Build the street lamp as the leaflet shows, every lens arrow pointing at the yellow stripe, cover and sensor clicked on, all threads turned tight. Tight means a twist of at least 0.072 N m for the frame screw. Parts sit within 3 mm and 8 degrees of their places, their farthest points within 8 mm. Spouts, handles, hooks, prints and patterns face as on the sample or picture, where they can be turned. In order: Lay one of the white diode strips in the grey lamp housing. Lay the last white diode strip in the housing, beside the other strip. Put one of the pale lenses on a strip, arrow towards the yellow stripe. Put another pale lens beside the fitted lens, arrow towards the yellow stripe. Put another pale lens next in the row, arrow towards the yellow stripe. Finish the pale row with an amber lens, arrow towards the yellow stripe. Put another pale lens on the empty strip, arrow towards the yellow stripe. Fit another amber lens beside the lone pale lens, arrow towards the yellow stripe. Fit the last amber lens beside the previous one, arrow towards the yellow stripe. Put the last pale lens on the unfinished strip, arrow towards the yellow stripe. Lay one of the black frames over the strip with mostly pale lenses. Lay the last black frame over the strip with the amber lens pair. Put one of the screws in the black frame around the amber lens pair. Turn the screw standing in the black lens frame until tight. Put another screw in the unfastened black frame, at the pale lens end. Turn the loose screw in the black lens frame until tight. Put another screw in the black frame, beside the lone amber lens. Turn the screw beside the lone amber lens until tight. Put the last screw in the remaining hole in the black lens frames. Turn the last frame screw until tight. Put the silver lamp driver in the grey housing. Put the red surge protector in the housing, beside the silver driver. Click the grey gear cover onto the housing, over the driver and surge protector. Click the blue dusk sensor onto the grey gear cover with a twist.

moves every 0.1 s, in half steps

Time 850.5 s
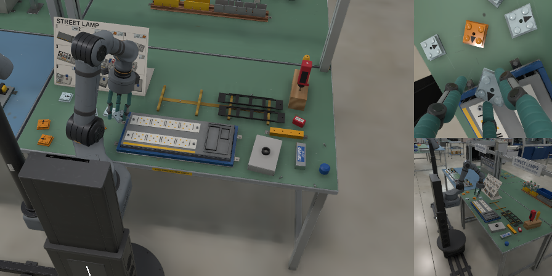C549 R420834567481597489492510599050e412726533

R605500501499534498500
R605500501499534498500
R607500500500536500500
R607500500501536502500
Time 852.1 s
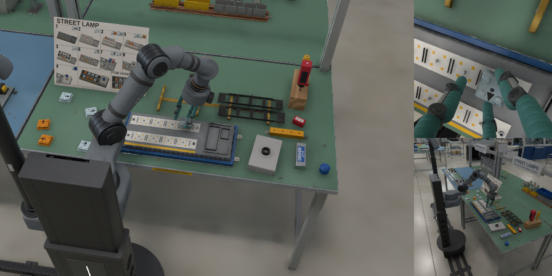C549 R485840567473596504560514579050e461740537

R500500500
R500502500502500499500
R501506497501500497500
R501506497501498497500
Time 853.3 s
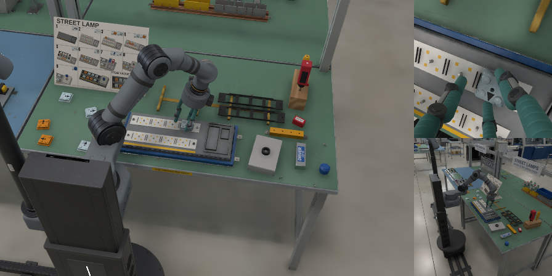C549 R485843567474596505559512580050e461741537

R500502500
hold
hold
R500500500500500500513
hold
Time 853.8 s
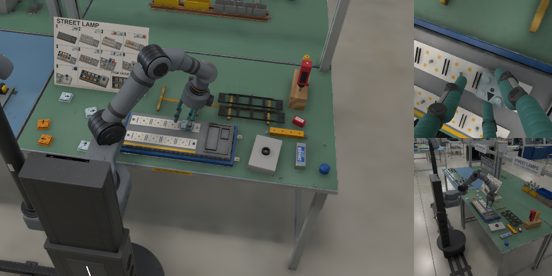C549 R485844567474596505559512580050e461741537

hold
hold
hold
hold
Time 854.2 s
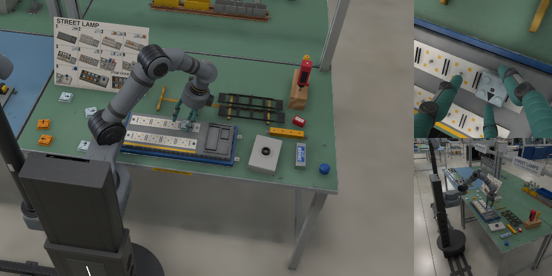C549 R485844567474596505559512580064e461741537

R500496500
R498478501
R492462500499496498500
R461462508503478495500
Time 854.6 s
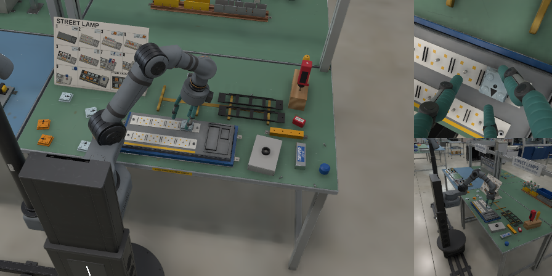C549 R483838567475597504557511581064e459739536

R426474517504460492500
R405488523503448491500
R400498523501444491500
R402500522501444491500
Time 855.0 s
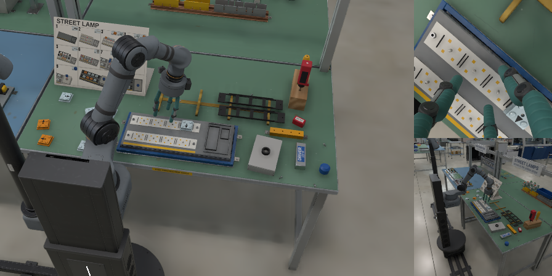C549 R463836572481598498522506597064e442733538

R402500522500442492500
R400500523498442494500
R398500523499442496500
R400500523499444496500
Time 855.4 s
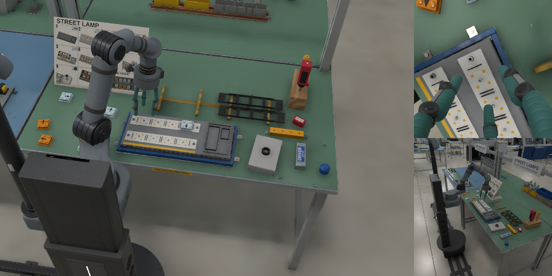C549 R441836577489599491479506598064e426730540

R400500523497444497500
R401500524495444497500
R401500524494444500500
R403500524494442502500
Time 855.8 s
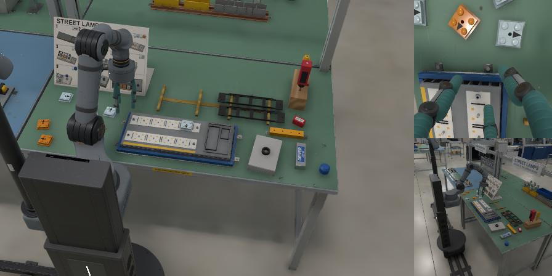C549 R419836582496599484440511579064e411731544

R402500522494442502500
R400500523492444502500
R401500524490446503500
R403506524489448504500
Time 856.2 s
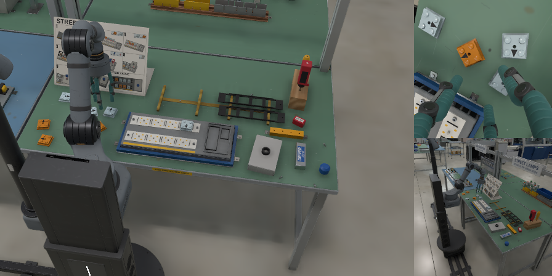C549 R397836587504597477412514546064e398735551

R412516521491450505500
R436534516493464504500
R461548510495478504500
R483552505499490503500
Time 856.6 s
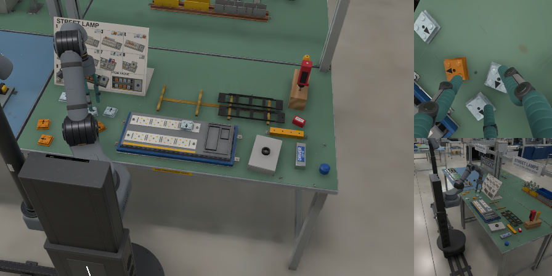C549 R384844590508596473404515522064e389742559

R494546502
R500526500
hold
hold
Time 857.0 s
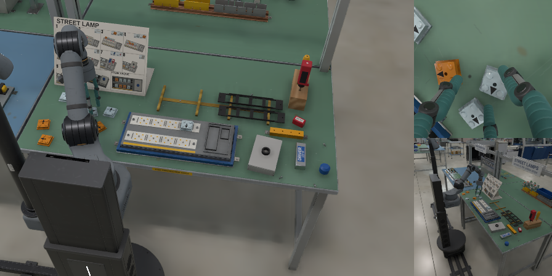C549 R384849590508596474404514522064e388745561

hold
R499512498501500502500
R499524498
R500528500
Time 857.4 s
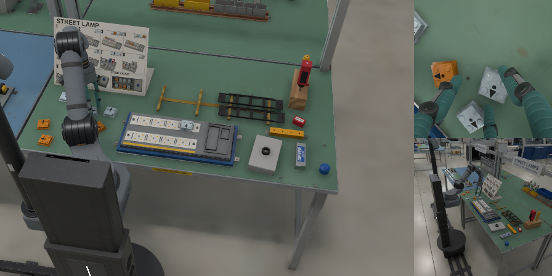C549 R384852590507596474403513523064e388746562

R500524500503500501483
R500514500
hold
hold
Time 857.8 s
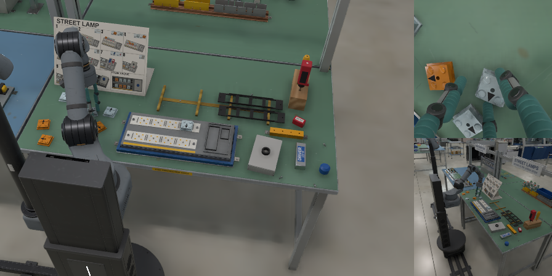C549 R384855590506597475403512523051e388747563

hold
hold
R500496500500500500493
R500478500500500500504
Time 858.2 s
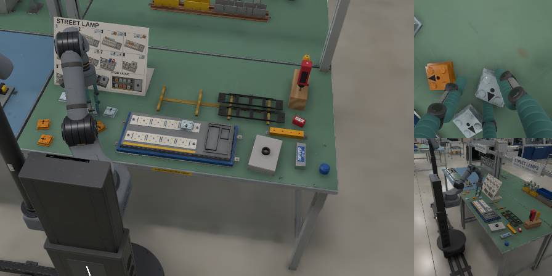C549 R384854590506597475403512523050e388746562

R500456500
R504434499499502498500
R511424496499508498500
R535430491504522499500
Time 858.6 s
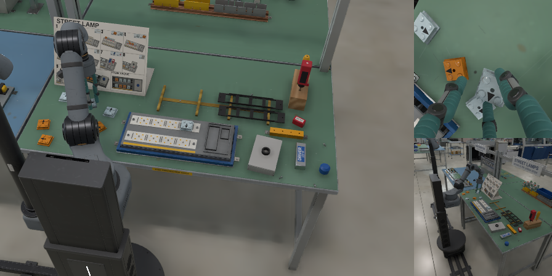C549 R386839589506597476405513527050e389741557

R562446483506540498500e539462457
R585470478508556498500
R593490475510564497500
R599500476508566498500
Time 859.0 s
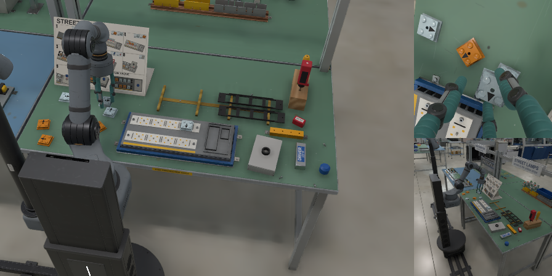C549 R404834585498598482425510565050e400733548

R601502475506566498500
R599500476504566501500
R599500476504568501500
R599500476503568501500
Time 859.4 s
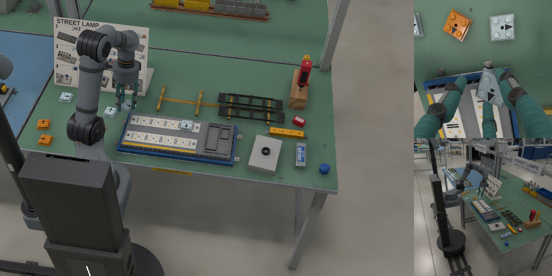C549 R427834580489599489467507594050e414730542

R599500476501566504500
R599500476499566504500
R599500476500568506500
R599500476498568507500
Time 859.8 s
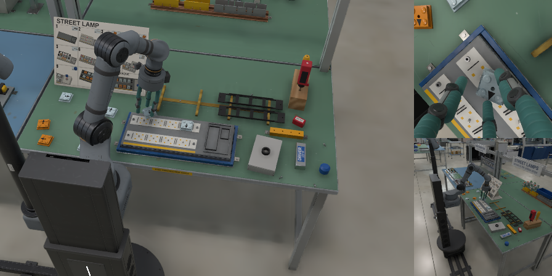C549 R448834574480598497517506598049e428730538

R599500476496564508500
R592506480495560510500
R580514481495554510500
R555526487495536506500
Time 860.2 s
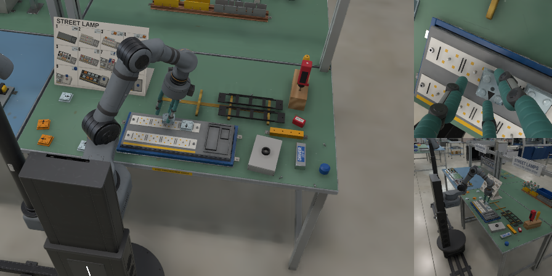C549 R468836569473596503556513582048e446733537

R527532494499518503500
R508522500
R502508499499502498500
R499500498499500498508
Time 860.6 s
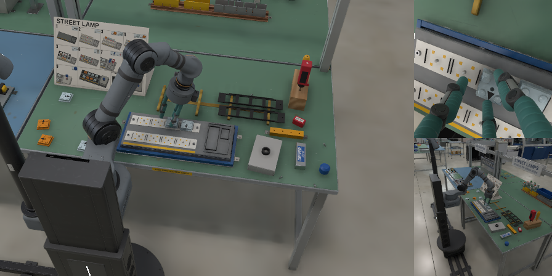C549 R470840569473596504560514579047e450736537

hold
hold
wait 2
R500490500
R500480500500500500517
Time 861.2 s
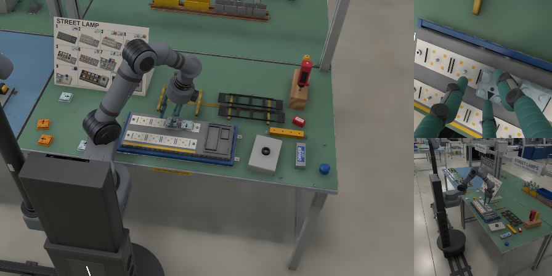C549 R470839569473596504560514579047e450735537

R499478498502500499500
R497484497504500499500
R497492497504500499500
hold
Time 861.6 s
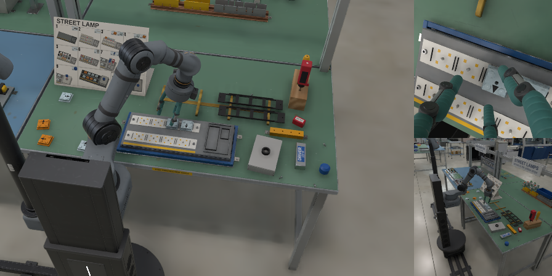C549 R469836568474596506560512579063e447733535

hold
hold
hold
hold
R503500501496498501500
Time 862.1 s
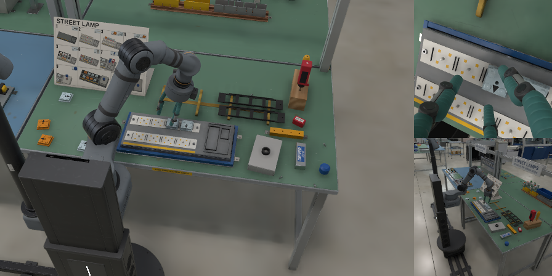C549 R469836568474596506560512579064e447733535

R503502503494496502500
R503510503494496502500
R503516501496496501500
R502512499
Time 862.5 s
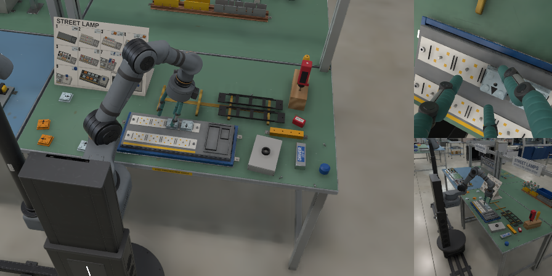C549 R470838569472596501557515581064e450735537

hold
R500500500
hold
R500502500
R498512501
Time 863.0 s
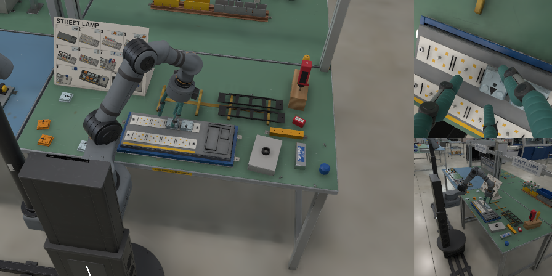C549 R470838569473596501557515581064e450736538

R498522501502500499500
R500526500
R500522500
R498512501
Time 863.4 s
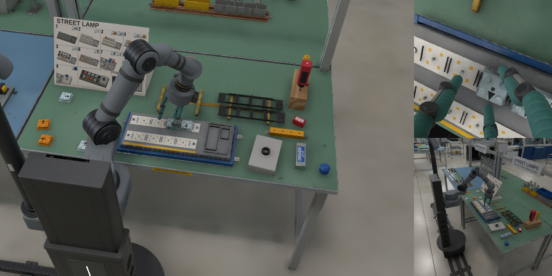C549 R470843569473596502557514581064e451737539

R500504500
R500500500
R500500500499500498482
hold
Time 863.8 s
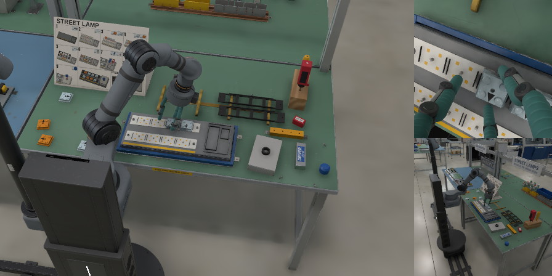C549 R470844569473596502557514581063e451737539

R500500500
hold
hold
hold
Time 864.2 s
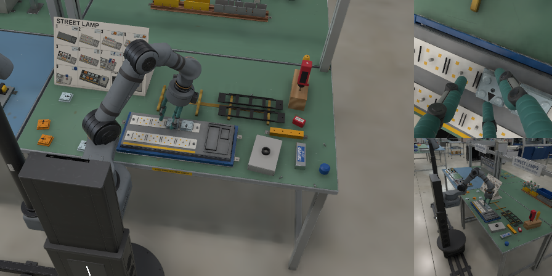C549 R470844569473596502557514581050e451737539

R500498500502500499494
R500492500503502501500
R500486500501504502500
R501484502501504502500
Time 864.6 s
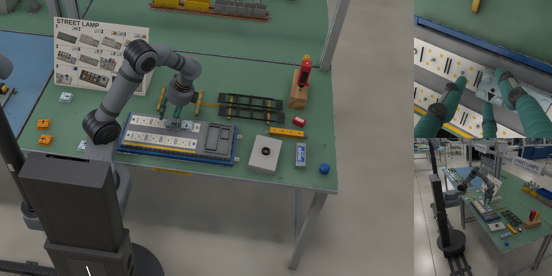C549 R470842569473596503558514580050e451737538

R499484503500504500500
R499488503
hold
R500500500
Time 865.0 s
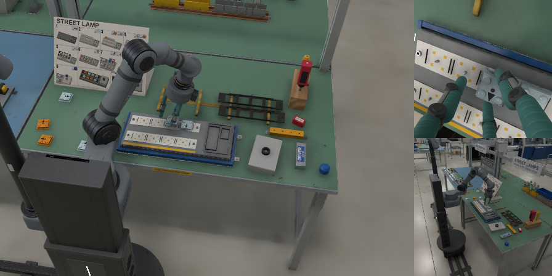C549 R469840569473596504560514579050e450736537

hold
hold
R500504500
R502508499497498499500
R502508499
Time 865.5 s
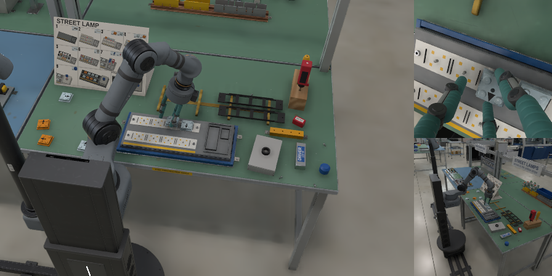C549 R470841569473596503559514579050e450736538

R500506500
hold
R500504500
R500506500
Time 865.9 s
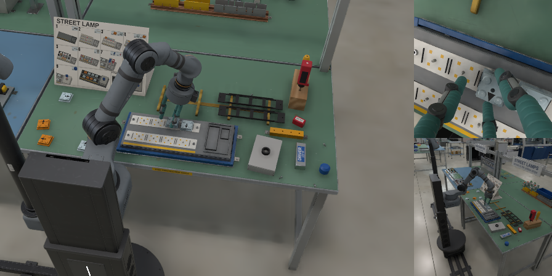C549 R470842569473596503559514579050e450737538

R500508500
R500508500
R500508500
R500506500
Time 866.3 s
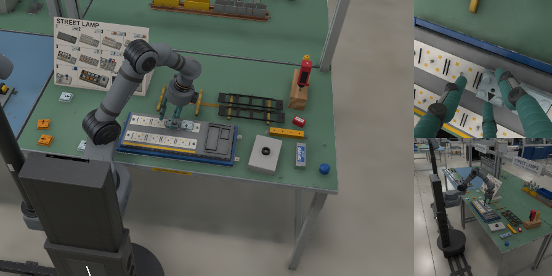C549 R470844569473596503559514579050e451737539

hold
hold
R500502500500500500513
hold
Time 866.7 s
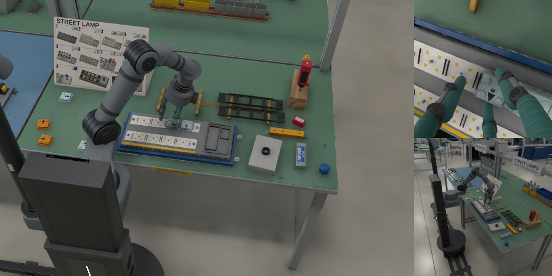C549 R470844569473596503559514579055e451737539

hold
hold
R500486500
R498466501
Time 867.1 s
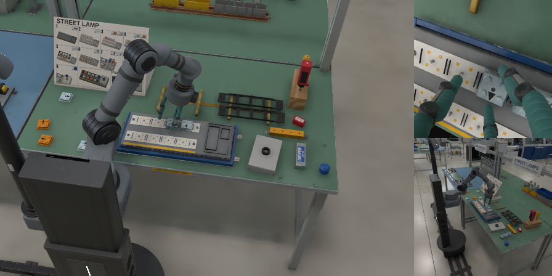C549 R470842569473596503559514579063e451737539

R477458507500502500500
R443464520501504504500
R416478532502504506500
R402490536502504506500
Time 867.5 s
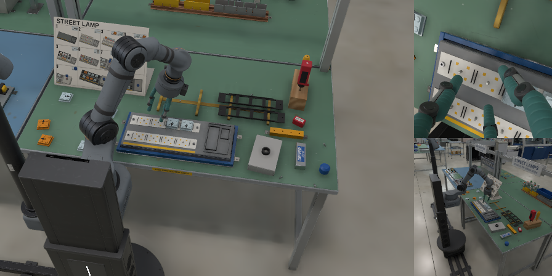C549 R456835574471596504561515578063e442733537

R399498538500504506500
R399500538500506508500
R399500538502506508500
R399498538502506508500
